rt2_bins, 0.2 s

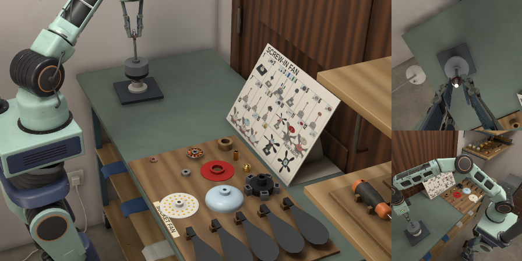R 488 412 253, 0 0 -100, 95 -31 0, 23. Base. Camera -299 -1432 1122, 41 73 -54, 87 -49 -1

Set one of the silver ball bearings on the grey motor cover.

0 128 128 98 128 128 128 254 128 128 128
